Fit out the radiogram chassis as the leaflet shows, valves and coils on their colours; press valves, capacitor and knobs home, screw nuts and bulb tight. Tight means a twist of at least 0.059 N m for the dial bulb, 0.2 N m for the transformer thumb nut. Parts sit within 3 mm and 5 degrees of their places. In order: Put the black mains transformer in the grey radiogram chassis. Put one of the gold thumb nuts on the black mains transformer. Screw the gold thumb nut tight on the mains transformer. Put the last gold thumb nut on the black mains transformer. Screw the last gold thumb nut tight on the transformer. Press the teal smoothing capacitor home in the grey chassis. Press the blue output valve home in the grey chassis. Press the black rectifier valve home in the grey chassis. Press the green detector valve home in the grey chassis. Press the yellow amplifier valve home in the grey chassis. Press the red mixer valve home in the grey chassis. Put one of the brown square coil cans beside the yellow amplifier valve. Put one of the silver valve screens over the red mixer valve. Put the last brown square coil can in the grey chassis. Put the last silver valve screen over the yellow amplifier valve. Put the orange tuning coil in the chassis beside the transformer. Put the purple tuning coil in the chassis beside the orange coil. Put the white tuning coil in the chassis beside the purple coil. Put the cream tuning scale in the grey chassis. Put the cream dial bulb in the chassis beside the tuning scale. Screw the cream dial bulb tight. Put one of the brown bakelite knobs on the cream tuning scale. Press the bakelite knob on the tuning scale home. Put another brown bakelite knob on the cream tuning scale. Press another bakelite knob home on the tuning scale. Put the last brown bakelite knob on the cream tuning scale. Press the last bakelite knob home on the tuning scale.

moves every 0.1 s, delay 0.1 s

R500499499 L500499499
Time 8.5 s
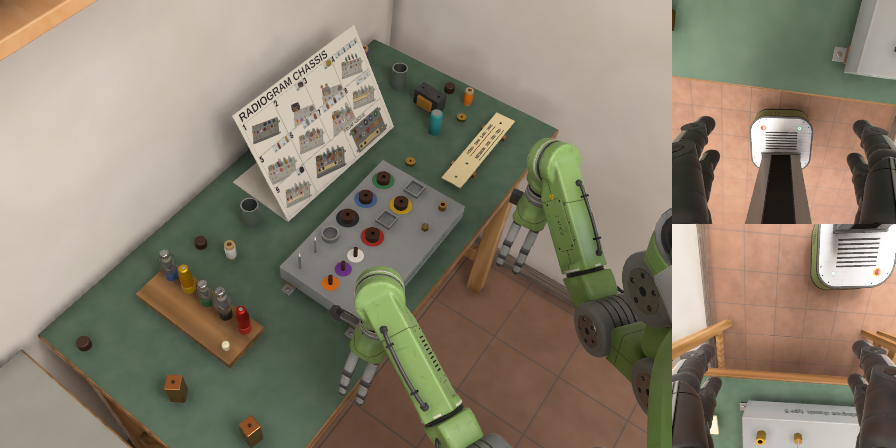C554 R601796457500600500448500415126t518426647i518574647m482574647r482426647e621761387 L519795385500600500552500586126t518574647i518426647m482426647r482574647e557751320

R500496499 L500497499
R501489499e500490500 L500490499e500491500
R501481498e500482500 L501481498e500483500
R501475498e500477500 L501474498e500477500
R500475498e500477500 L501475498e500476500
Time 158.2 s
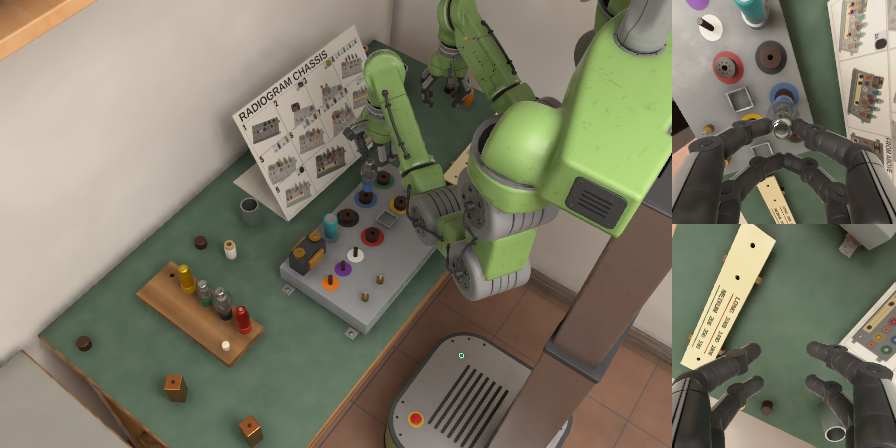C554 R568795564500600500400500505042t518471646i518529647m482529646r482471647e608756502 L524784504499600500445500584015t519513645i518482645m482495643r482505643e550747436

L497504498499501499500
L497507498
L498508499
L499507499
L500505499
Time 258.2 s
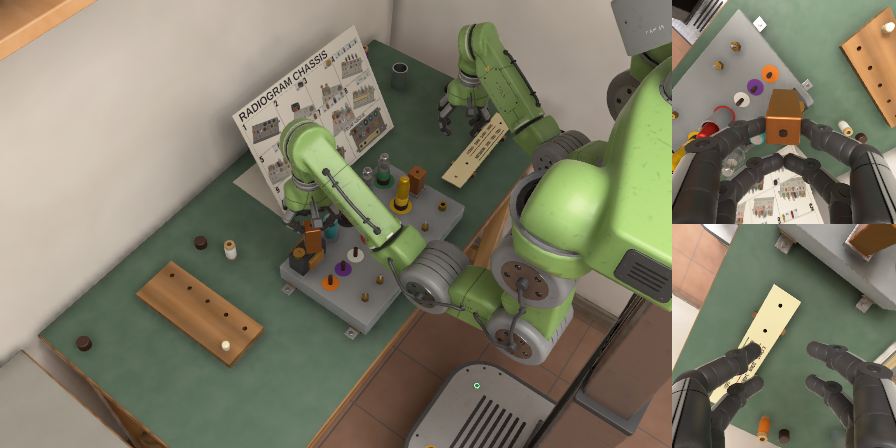C554 R577795540500600500400500504042t518471646i518529647m482529646r482471647e617756478 L493769453501599513401502488027t518520647i518478647m482493642r482507642e546740400

L536495531502520499500m500499500
L536496530503520499500i500515495r500501500
L537496530503519499500t500488496i500517494m500501500r500499500
L537496530504519499500t499486495i500519493m500504499r500496499
L537498530504519499500
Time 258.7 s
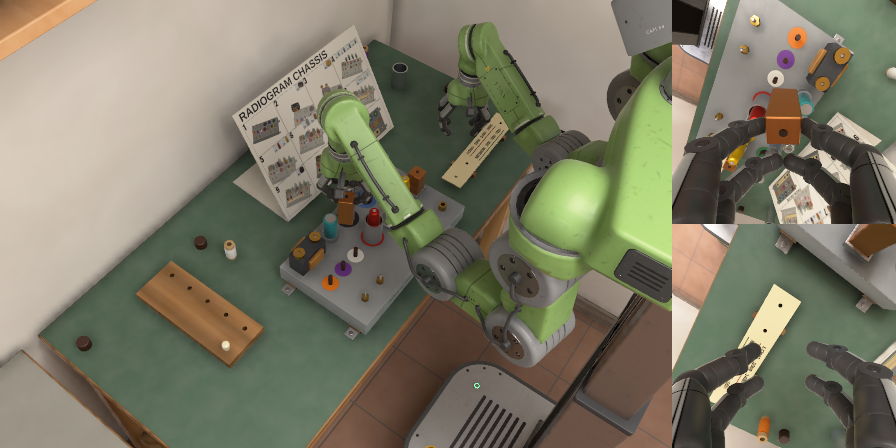C554 R577795540500600500400500504042t518471646i518529647m482529646r482471647e617756478 L509767468506599515402503519027t519520647i518478647m482492642r482508642e550739405

L536502530504519499500t500487495m500502499r500498499
L536511530504519499500t500488495i500517494
L534522528504518500500t500488496m500501500r500499500
L528535522504515500500
L520542515504511500500t500487495i500518493m500502499r500498499
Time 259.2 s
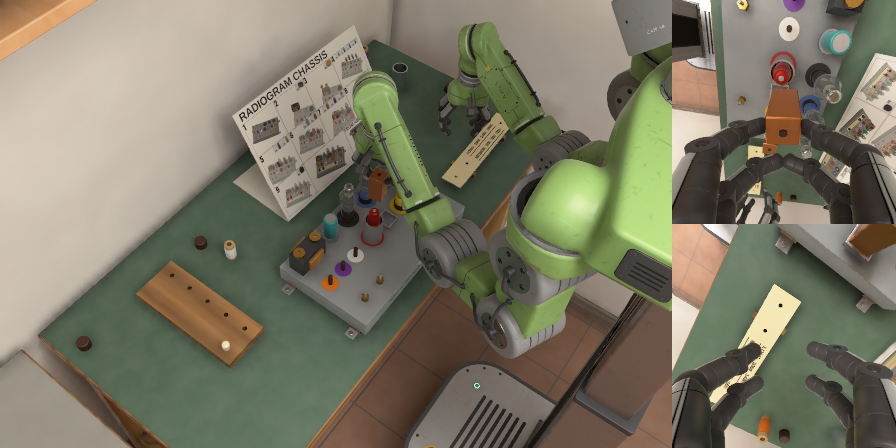C554 R577795540500600500400500504042t518471646i518529647m482529646r482471647e617756478 L529773486512598518415501553026t518520647i518478647m482493642r482507642e554746413

L511542508503506499500
L505536503
L501527499501500500500
L500517498i500519493m500503499r500497499
L500507499t500486495i500520493
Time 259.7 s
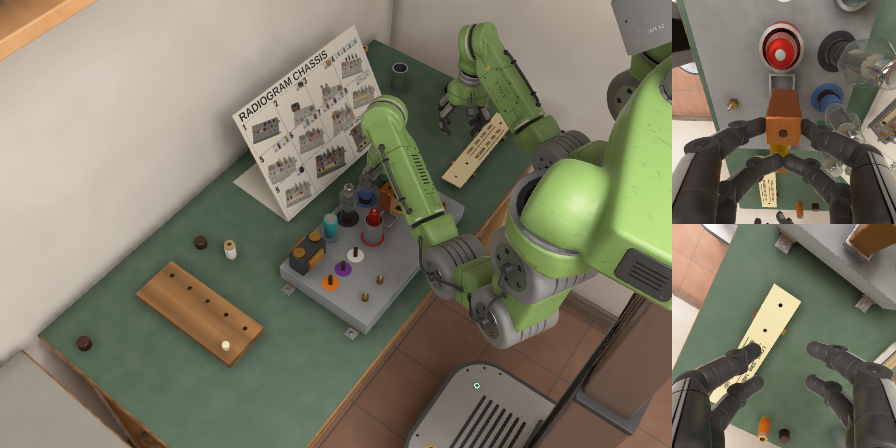C554 R577795540500600500400500504042t518471646i518529647m482529646r482471647e617756478 L533790489515597519420501560026t518520647i518478646m482493642r482506642e556754411

hold
Le503480494
Lt500487495i500519493
Le503480494
Le503480494
L499500497
L499500496
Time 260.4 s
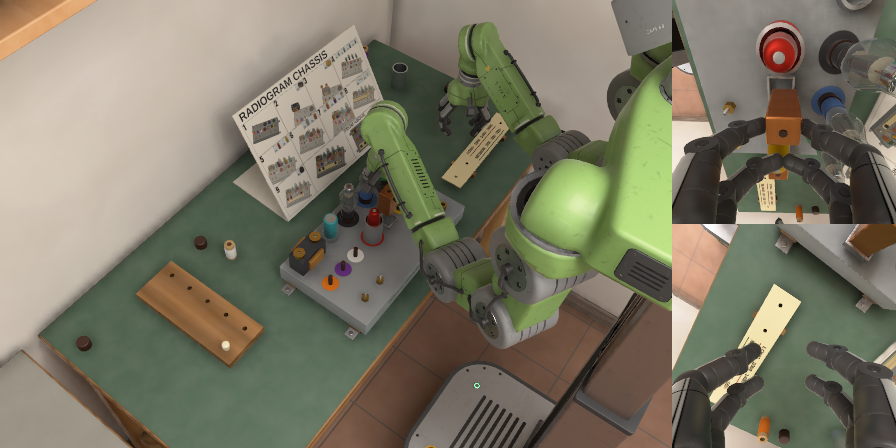C554 R577795540500600500400500504042t518471646i518529647m482529646r482471647e617756478 L533792490514597519420500560026t518520647i518478646m482493642r482506642e556755411

hold
hold
hold
L502503497
L503508496499500500500
L502509496
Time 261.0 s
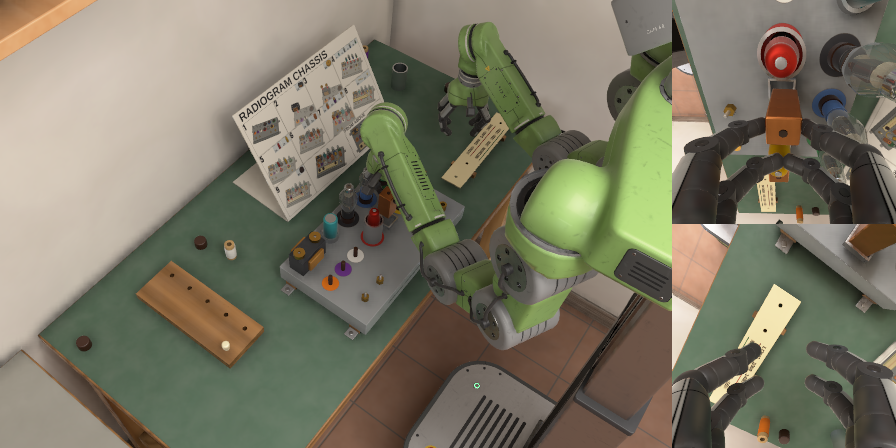C554 R577795540500600500400500504042t518471646i518529647m482529646r482471647e617756478 L533793489514597519420500560026t518520647i518478646m482493642r482506642e556755410

L501507497
L500503498
Li499519494r500498499
Li499519494
Li499519494
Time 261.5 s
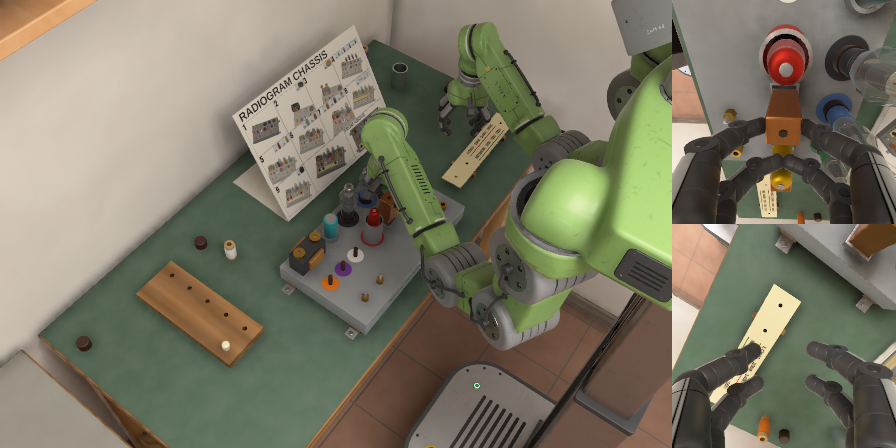C554 R577795540500600500400500504042t518471646i518529647m482529646r482471647e617756478 L533796488515597518420501560026t518520647i518478647m482493642r482506642e557756409

Li499519494
L500501499500500499500i499519493m500502499
L500503499i499519493
L500503499i498519494
L501503498i498519494
L501502498i498519493
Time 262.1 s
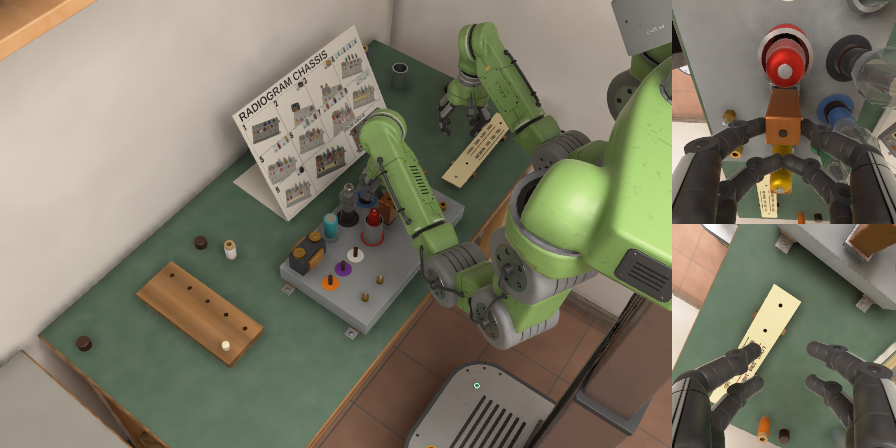C554 R577795540500600500400500504042t518471646i518529647m482529646r482471647e617756478 L533797488515597518420502560026t518520647i518478647m482493642r482506642e557757409

L500502498i498519493
L500502499i498519493
L500503499i498519494
L500505499i498519494
L500507499i498519493
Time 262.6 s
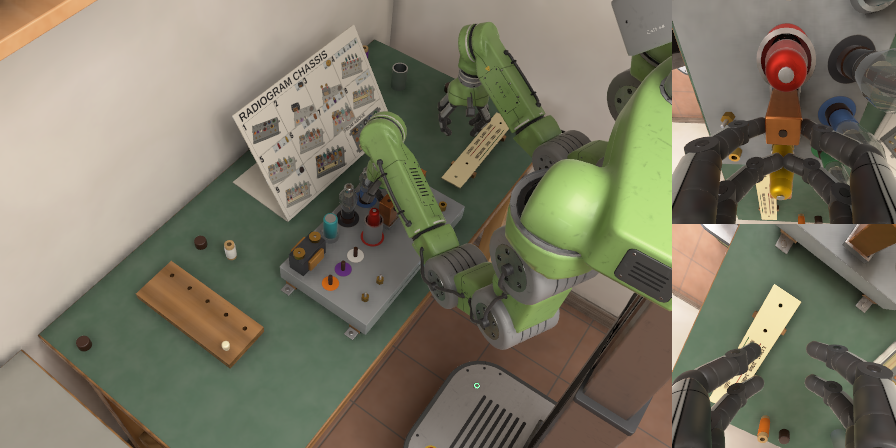C554 R577795540500600500400500504042t518471646i518529647m482529646r482471647e617756478 L534799488515597518420501560026t518520647i518478647m482493642r482506642e557757409

Li498519493
Li498519493
L501500498i498519494
Li498519493
Li498520493m500503498
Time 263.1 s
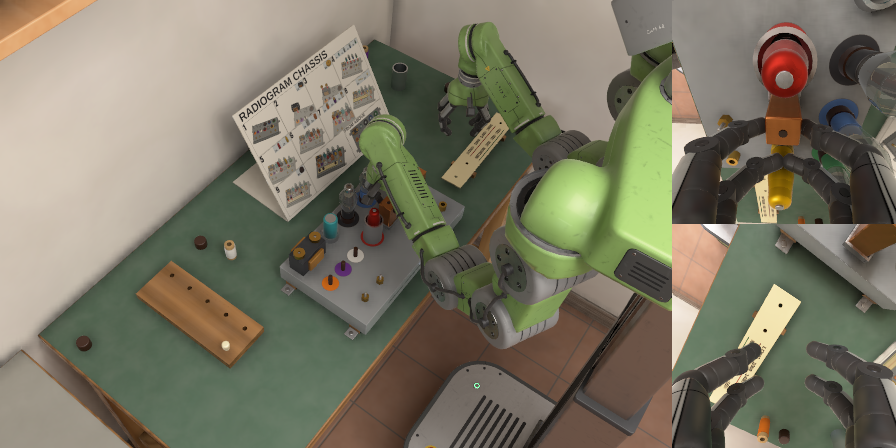C554 R577795540500600500400500504042t518471646i518529647m482529646r482471647e617756478 L534801488515597518420501560026t518520647i518478647m482493642r482506642e557758409

Lt501487495i498520493
R498501502t500498500i500502500m500502500r500498500 Lt500493498i499510497m500501499r500499499
R495503508500502500500 Lt499500500i500500501m500500501r500499500
R493504511 L500501499t500501500i500499500m500499501r500501500
R494504510500502500500 L500500499t500501500i500498500m500498501r500502501
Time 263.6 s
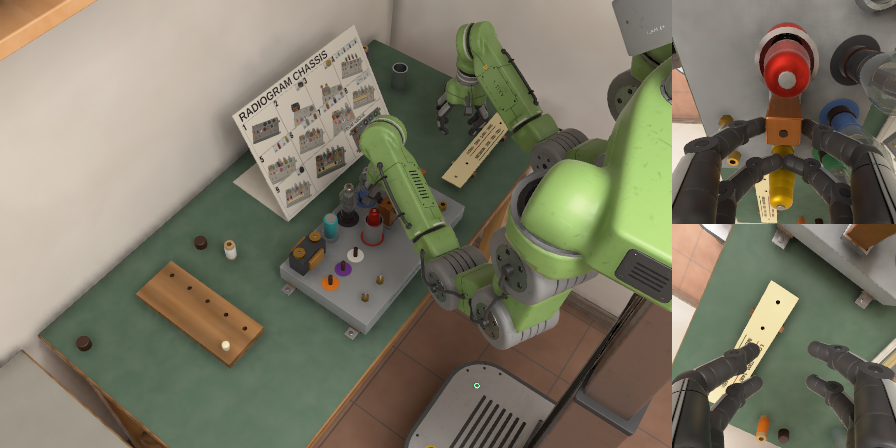C554 R575797543500600500400500506045t518469646i518531647m482530646r482470647e615756481 L534801488515597518420501560029t518522647i518476647m482492643r482507642e557758409

R496503505 Lt500502500i500498499m500498500r500503500
R499500501 L500498498t500503500i500498500m500497500r500503500
L500485498t500507500i500493500m500486502r500515502
L499463497t500505500i500494500m500484503r500516504
L493449492500499500500i500497500m500486503r500515503
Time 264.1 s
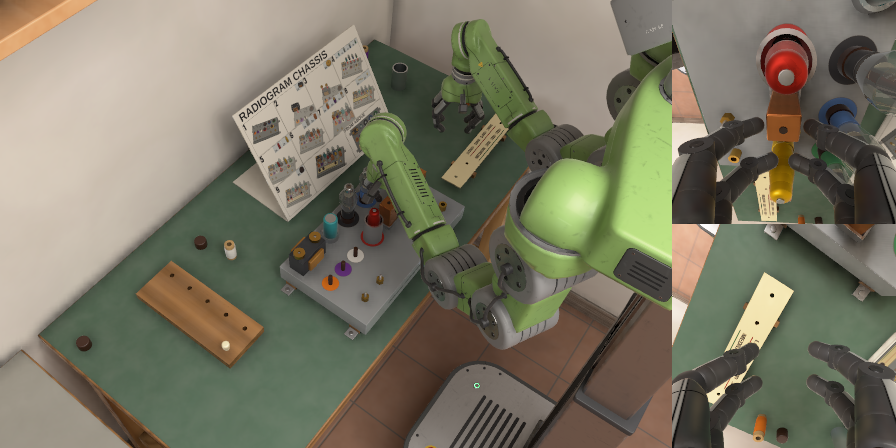C554 R574798545501600500400501507046t518469646i518531647m482530646r482469647e614756482 L533795488515597518420501560042t518528647i518470647m482481645r482519644e556756410

L485450484499497500500i500501500m500491502
L476462474497496500500r500505501
L467477466496495500500
L461491460496494501500
L459500457496493501500m500499500
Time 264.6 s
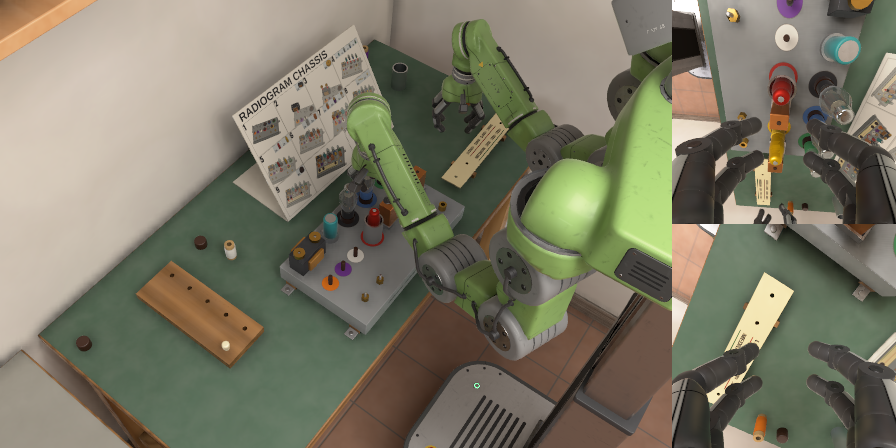C554 R574798545500600500400500507046t518469646i518531647m482530646r482469647e614756482 L520778475513598516415502553042t518529647i518471647m482472646r482528647e552748406

L459505456495493501500
L460507455495493501500
L462507454496493502500
L464506452496493502500
L466506450496493502500
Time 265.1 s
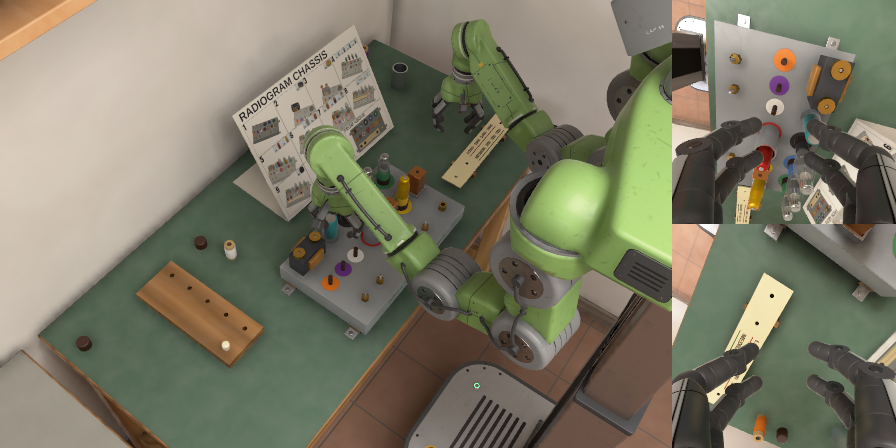C554 R574798545500600500400500507046t518469646i518531647m482530646r482469647e614756482 L501781452510599512409504542042t518529647i518471647m482471646r482528647e549746397

L468506449496493502500
L471507448496492502500
L474506447496492502500
L477506445496493502500
L479506444496493502500
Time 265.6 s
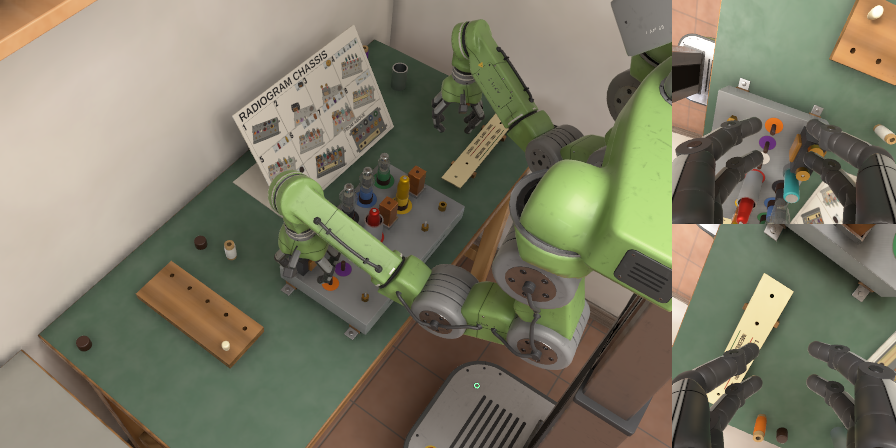C554 R574797545500600500400500507046t518469646i518531647m482530646r482469647e614756482 L486784425506600507405504529042t518529647i518471647m482471646r482528647e549746388

L480506444496493502500
L481505445496493502500
L482505446496494503500
L484506450497494502500
L487510459497495502500
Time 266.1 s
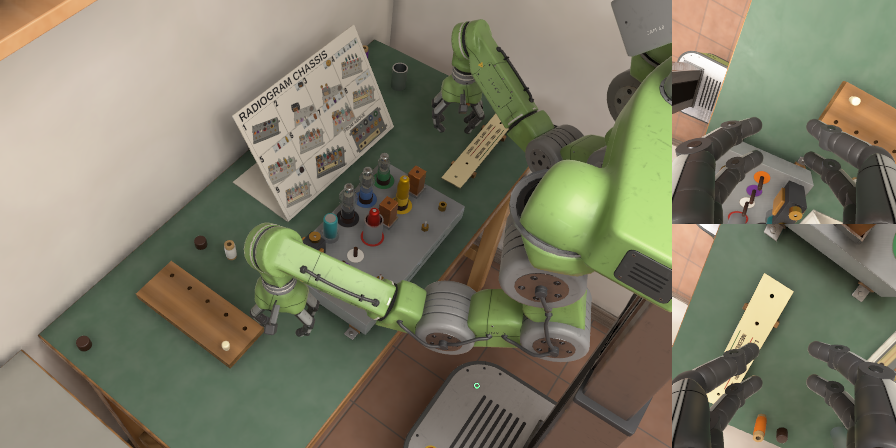C554 R574797545500600500400500507046t518469646i518531647m482530646r482469647e614756482 L477787398502600502402502518042t518529647i518471647m482471646r482528647e548747381

L490516468497496502500
L494519480
L498517490499499501500
L500512496
hold
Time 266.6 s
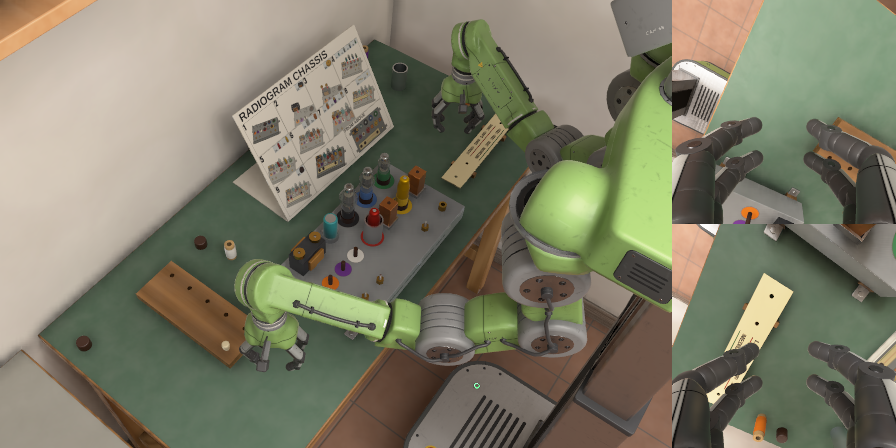C554 R574797545501600500400501507046t518469646i518531647m482530646r482469647e614756482 L474796388501600500401501514042t518529647i518471647m482471646r482528647e548751379

hold
L501499500
hold
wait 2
L501499501
hold
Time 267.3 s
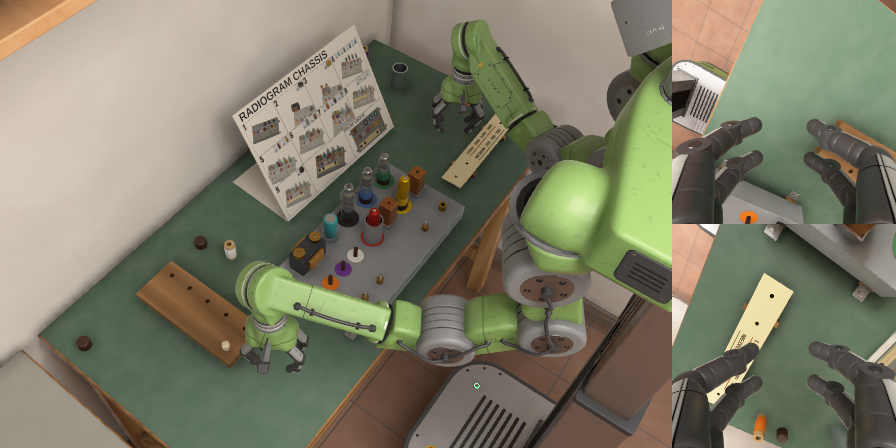C554 R574797545501600500400501507046t518469646i518531647m482530646r482469647e614756482 L474796388500600500401501514042t518529647i518471647m482471646r482528647e548751379

hold
hold
B502498500
B510492500
B522482500
B534473500
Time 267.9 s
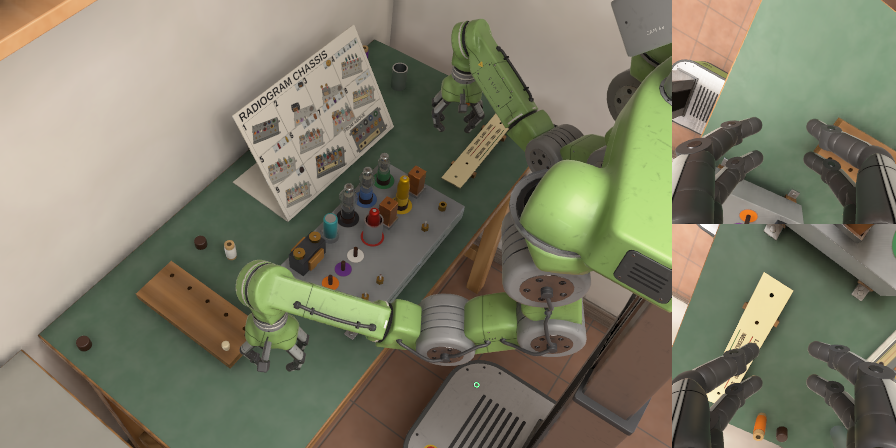C554 R574797546500600501400500507046t518469646i518531647m482530646r482469647e613756487 L473796390500600500401500514042t518529647i518471647m482471646r482528647e547751384

L500500507 B543465500
B548461500
B550460500
B547462500
B541467500
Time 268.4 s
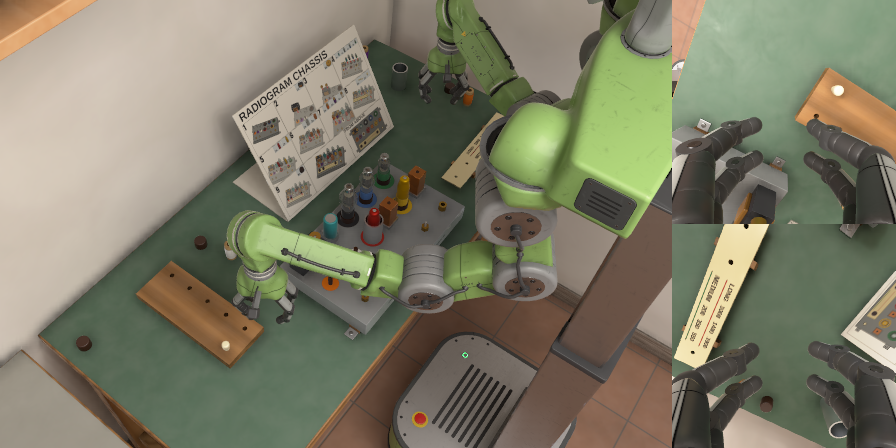C554 R567798574501600500400501507046t518469646i518531647m482530646r482469647e607756511 L467796417500600499401501514042t518529647i518471647m482471646r482528647e541751407

B532474500
B522483500
hold
hold
hold
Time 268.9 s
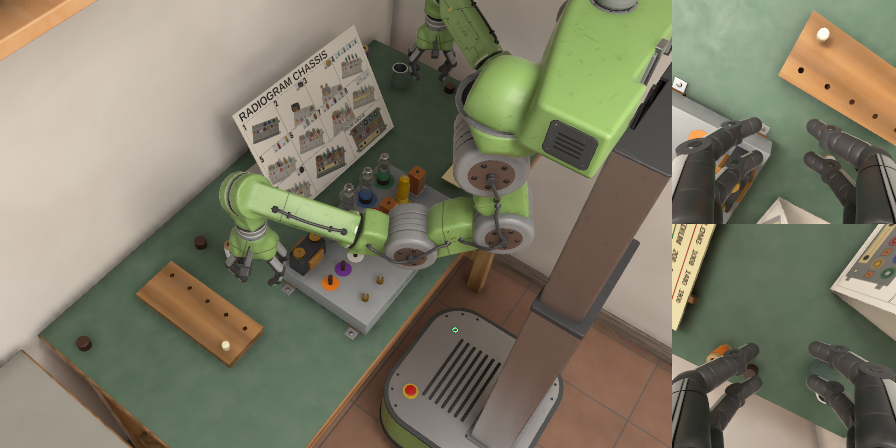C554 R562798592501600499400501507046t518469646i518531647m482530646r482469647e603756528 L462796435500600499401500514042t518529647i518471647m482471646r482528647e537751425

hold
hold
hold
hold
hold
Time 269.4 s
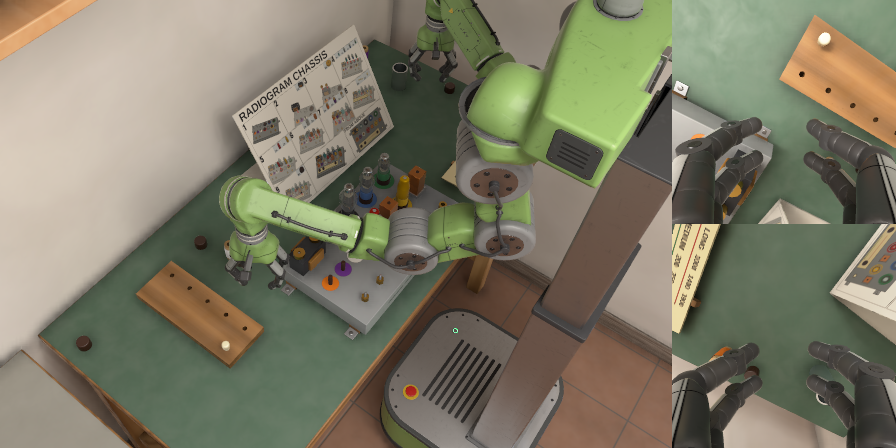C554 R562797590501600500400501507046t518469646i518531647m482530646r482469647e602756528 L462796434501600500401501514042t518529647i518471647m482471646r482528647e536751425

hold
hold
hold
R490503516500503500500
R478508533500505500500
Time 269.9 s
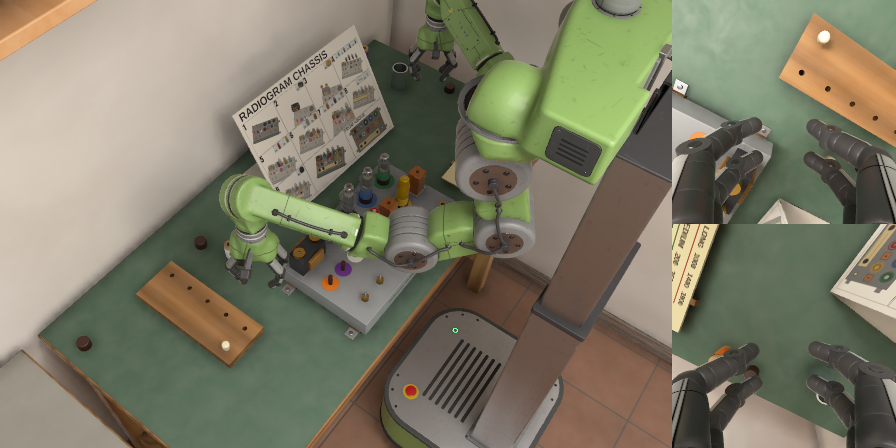C554 R562797590500600500400500507046t518469646i518531647m482530646r482469647e601756530 L462796434500600500401500514042t518529647i518471647m482471646r482528647e536751425

R472509542500506500500
R473509540501507501500
R477507535501506501500
R482508528501505501500
R487511520502504501500
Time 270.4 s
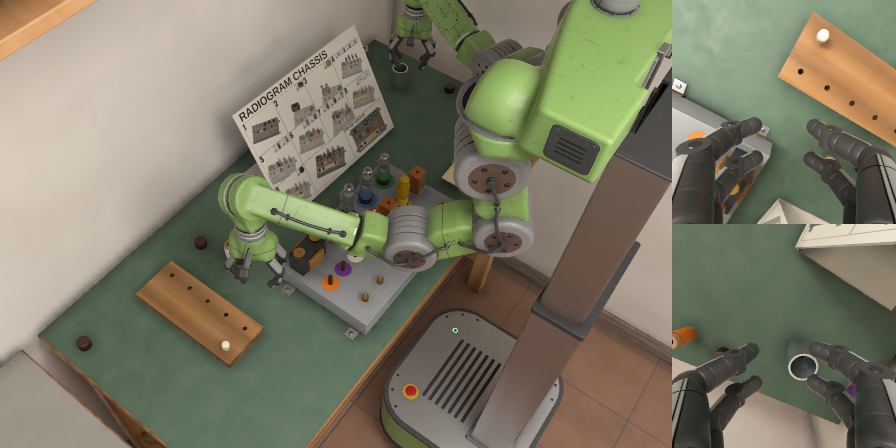C554 R549802610501600499402501518046t518469646i518531647m482531646r482469647e590749547 L462796435500600500401501514042t518529647i518471647m482471646r482528647e537751425

R491516513502503501500
R495516507
R498513503
R500507501
R501502500
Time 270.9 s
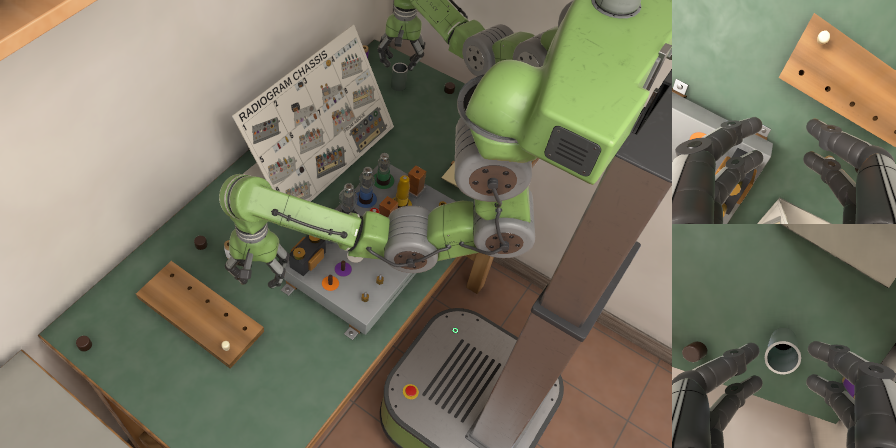C554 R545810615501600500402501521046t518469646i518531647m482531646r482469647e588747550 L462796434500600500401500514042t518529647i518471647m482471646r482528647e537751425

hold
hold
hold
hold
R501499500
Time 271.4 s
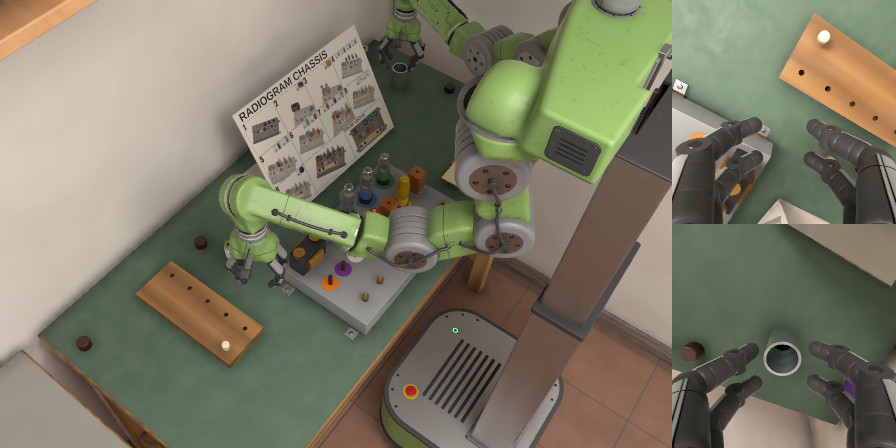C554 R545810615500600500402500521046t518469646i518531647m482531646r482469647e588747550 L462796434500600500401500514042t518529647i518471647m482471646r482528647e537751425

hold
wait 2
R502508499
R503516500
R503518499
R502513499500500501500
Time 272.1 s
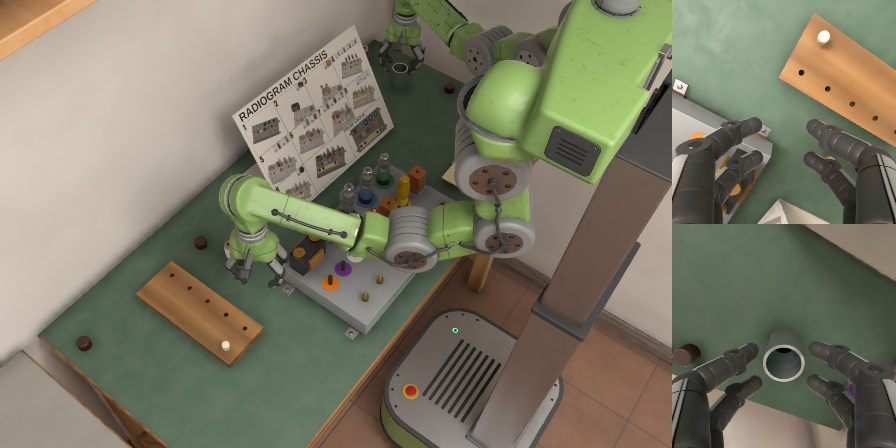C554 R546815615500600500402500521046t518469646i518531647m482531646r482469647e588748551 L462796434500600500401500514042t518529647i518471647m482471646r482528647e537751425

R501507499
hold
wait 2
R500499499t500505500i500494500m500495500r500506500
R500499498t500511500i500489500m500489500r500511500
Rt500511500i500488500m500488500r500512500
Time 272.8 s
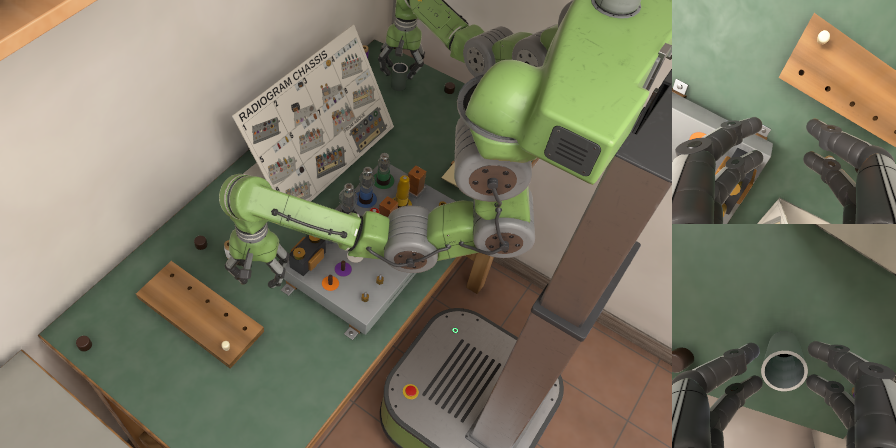C554 R546817615500600500402500521040t518472646i518528647m482528646r482472647e588748550 L462796434500600500401500514042t518529647i518471647m482471646r482528647e537751425

Rt500504499i500493498m500494498r500507498
Rt500514494i500477491m500478491r500523491
Rt500527487i500463480m500462480r500538479
Rt500532483i500457473m500456473r500545471
hold
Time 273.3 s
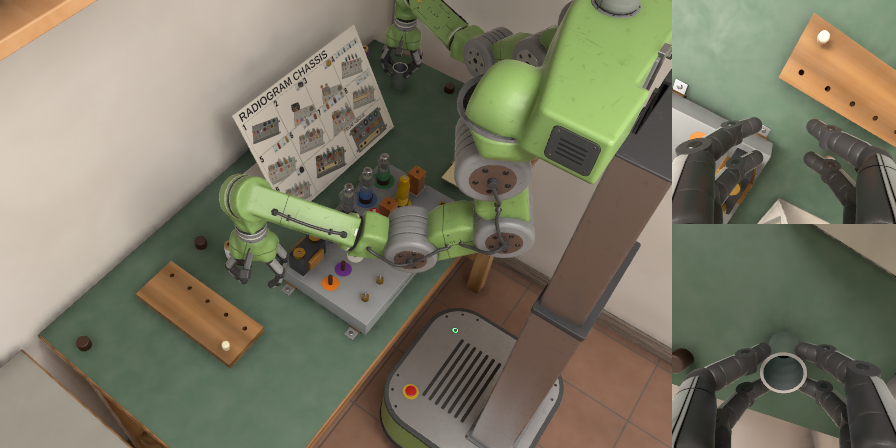C554 R546817615500600500402500521019t520483645i518517645m482518645r482481645e588748550 L462796434500600500401500514042t518529647i518471647m482471646r482528647e537751425

Rt498526486i500461476m500460476r500542474
Rt498523488i500463478m500462478r500540477
Rt498522489i500464480m500464480r500538479
Rt498521490i500465481m500465481r500537480
Rt498520490i500466481m500466482r500536480
R500497498i501467482r501535481
R498484491m501467482r501535481
R496470484500501500500i501468483m501467483
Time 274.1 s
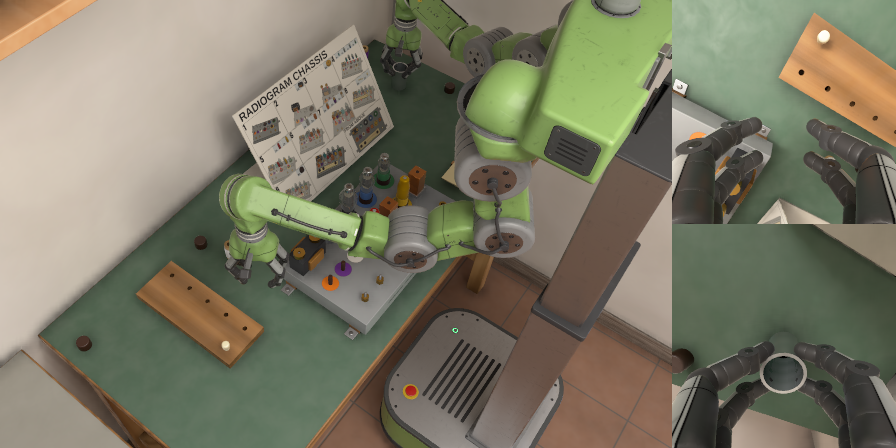C554 R545816615500600500402500521017t520484644i518517645m482518645r482481645e588749549 L462796434500600500401500514042t518529647i518471647m482471646r482528647e537751425

R495465480t497519491i501468483m501467483r501535482
R495468479i501468483m501467483r501535482
R495474481499501500500i501468483m501467483r501534482
R496479485
R497485490i501468483m501468483r501534481
